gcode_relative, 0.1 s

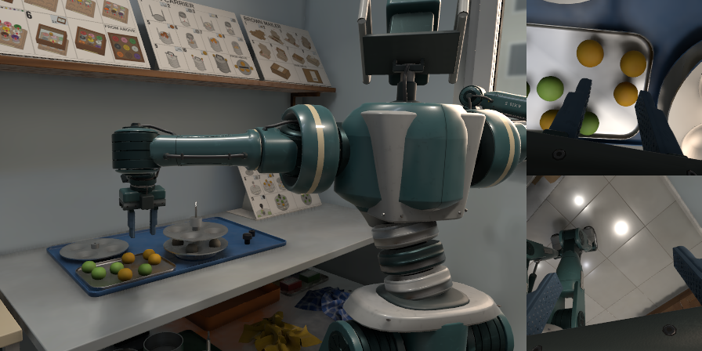R 270 -382 271, 0 0 -100, 0 -100 0, 110. L 387 542 97, 11 3 -99, 31 -95 0, 45. Base. Camera -722 510 419, 95 -26 -15, -26 -97 2

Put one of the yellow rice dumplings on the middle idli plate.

T2 G91 G1 X2.2 Y9.6 Z-11.0 A-0.5 B1.6 C-0.7 S44.6
